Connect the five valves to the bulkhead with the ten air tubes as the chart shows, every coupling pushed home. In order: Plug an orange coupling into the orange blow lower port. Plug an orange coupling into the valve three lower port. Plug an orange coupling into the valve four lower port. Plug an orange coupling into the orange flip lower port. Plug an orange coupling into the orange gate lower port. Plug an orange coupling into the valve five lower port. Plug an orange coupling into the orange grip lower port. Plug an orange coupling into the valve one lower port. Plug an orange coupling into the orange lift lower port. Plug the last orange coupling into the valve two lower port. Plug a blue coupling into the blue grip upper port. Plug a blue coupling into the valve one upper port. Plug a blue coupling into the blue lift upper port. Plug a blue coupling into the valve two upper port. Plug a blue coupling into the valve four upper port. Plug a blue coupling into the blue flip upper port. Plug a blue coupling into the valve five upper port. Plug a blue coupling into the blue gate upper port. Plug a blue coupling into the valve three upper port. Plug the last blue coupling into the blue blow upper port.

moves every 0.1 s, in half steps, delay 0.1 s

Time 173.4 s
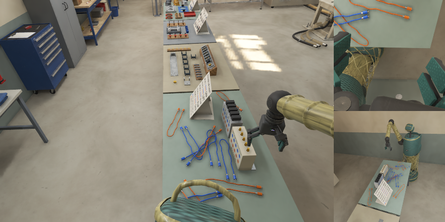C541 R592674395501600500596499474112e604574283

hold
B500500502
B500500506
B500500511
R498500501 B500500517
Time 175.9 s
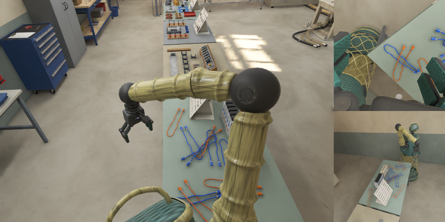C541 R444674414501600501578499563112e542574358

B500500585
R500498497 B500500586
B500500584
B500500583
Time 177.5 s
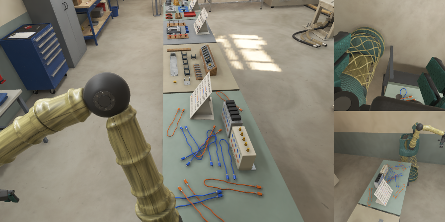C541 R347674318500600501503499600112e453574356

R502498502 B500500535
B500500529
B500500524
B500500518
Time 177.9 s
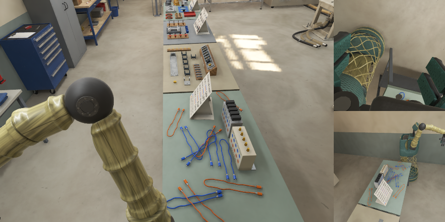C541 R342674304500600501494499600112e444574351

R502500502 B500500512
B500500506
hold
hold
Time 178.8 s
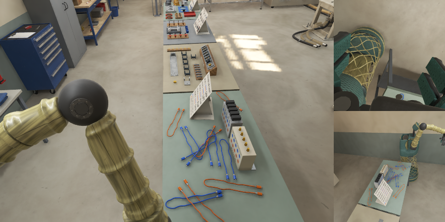C541 R340674302500600501493499600112e442574350

B518500479
R498500502 B523499473
B529499467
B534499463
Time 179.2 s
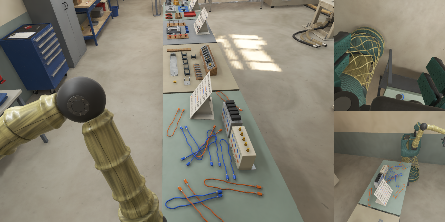C541 R335674315500600501501499600112e439574355

R498502500 B538499457
B543498452
B548498446
B551497443
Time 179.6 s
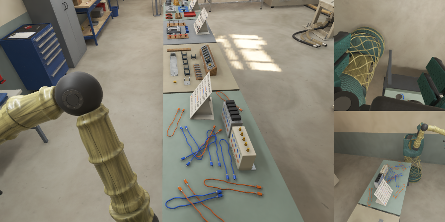C541 R326674338500600501515499599112e435574362

B555497438
B559496435
B563496430
B565496429
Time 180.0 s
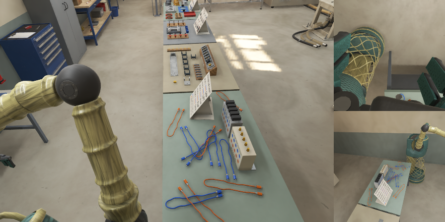C541 R319674371500600501534499594112e432574373

R501500502 B568495425
B569495422
B571494420
B573494419
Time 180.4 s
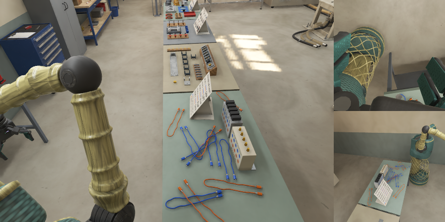C541 R321674412500600501556499583112e431574387

B573494421
B574494418
B574494418
B575494418
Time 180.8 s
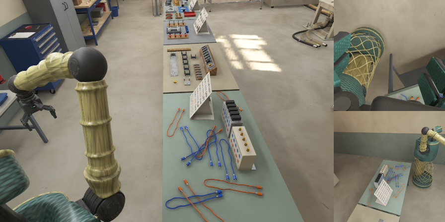C541 R332674454500600501575499566112e433574402

B574494419
B572494420
B571494422
B569494424
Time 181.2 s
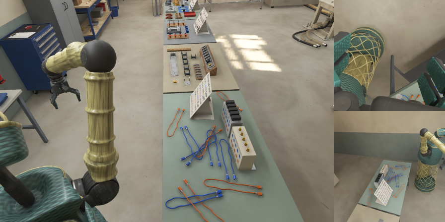C541 R353674490501600500589499546112e438574416

B567495426
B565495430
B562495432
B558496437
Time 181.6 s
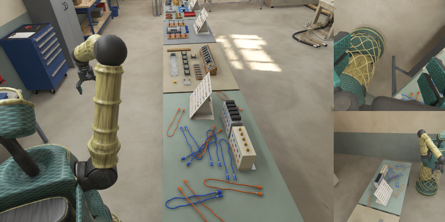C541 R380674518501600500597499525112e446574426

B554496442
B550497445
B547497451
B543497456
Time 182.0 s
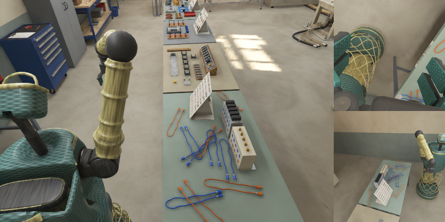C541 R406674535501600500600499507112e454574433

B538498462
R498498498 B533498468
R496498498 B528499473
B523499480
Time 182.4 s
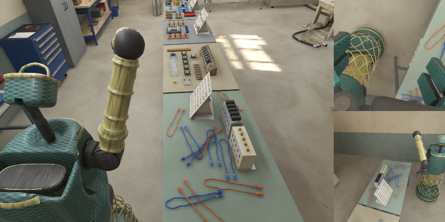C541 R424674544501600500600499495112e460574437

B517499485
R496500498 B512499489
B507499494
R498498498 B503499498
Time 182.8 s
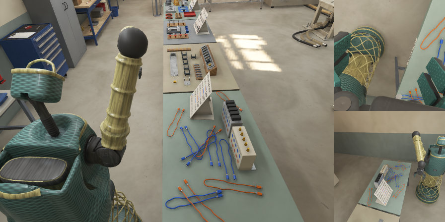C541 R429674548501600500600499492112e461574440

B506499499
B514499498
B522500501
B530500505
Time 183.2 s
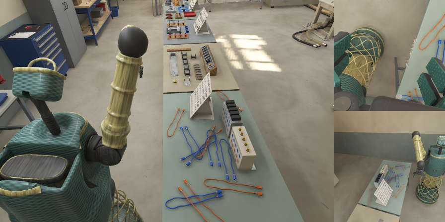C541 R432674552501600501600499490112e462574444

B539500506
B546500507
B552501508
B558501508
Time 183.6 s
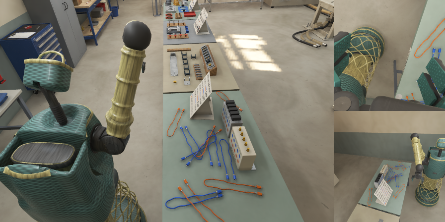C541 R434674572501600500600499490112e464574464

B562501506
B567502505
B569502504
B570502502
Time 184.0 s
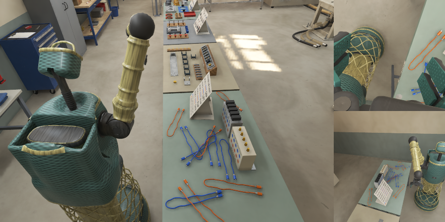C541 R435674601501600500600499491112e467574493

B571502501
B570501499
B568501498
B566501499
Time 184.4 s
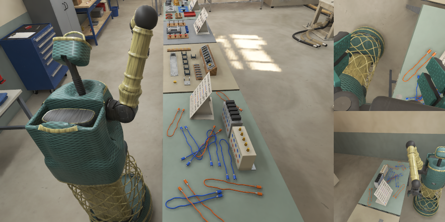C541 R437674631501600500600499492112e469574523

B561501498
B557501498
B551501498
B544501498
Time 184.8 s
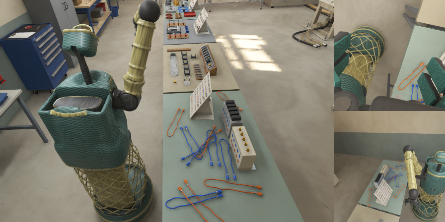C541 R439674656501600500600499492112e471574548

B537501498
B529501497
B520501497
B512501498
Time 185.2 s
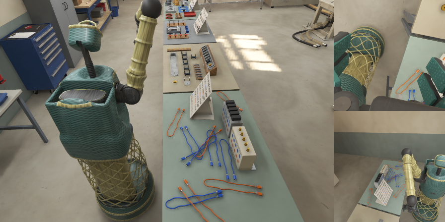C541 R441674669501600500600499491112e473574561

B504501498
B501501495
B501501490
B502501482
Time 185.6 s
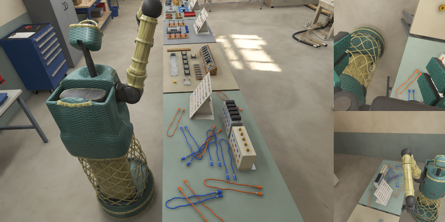C541 R444674669501600500599499489112e473574560

B503501473
B505501465
R502498498 B506500457
B506500450
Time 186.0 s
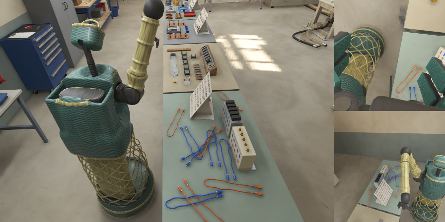C541 R459674663501600500598499479112e477574552

R501500498 B507500445
B509500440
B510500434
R501500502 B510500429
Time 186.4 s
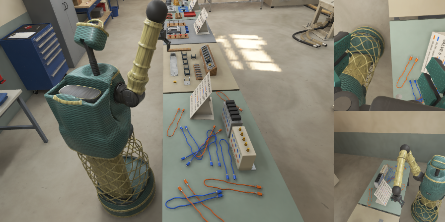C541 R484674649501600500593499463112e482574536

B510500424
B511500421
B512500418
R498500501 B512500415
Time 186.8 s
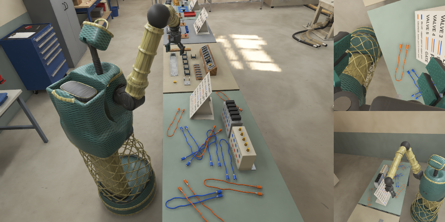C541 R511674625501600500582499442112e484574516

B512500414
B512500413
R499498499 B512500411
B512499412
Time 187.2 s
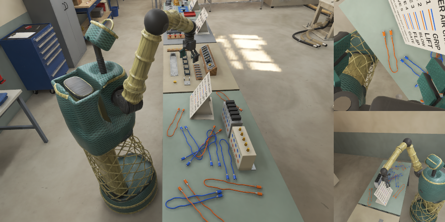C541 R534674592501600500565499424112e480574493

B512500414
B512500418
B512500420
R499500502 B511500422
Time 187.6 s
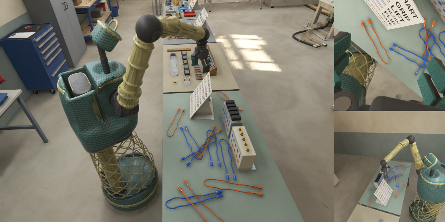C541 R548674557500600500545499411112e472574473

B510500427
B510500433
B509500438
B508500443
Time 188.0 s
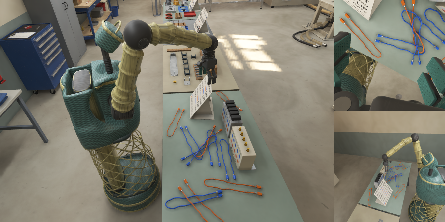C541 R552674525500600499526499404112e461574459

B507500451
R500498502 B506500458
R499500504 B505500466
B504500474
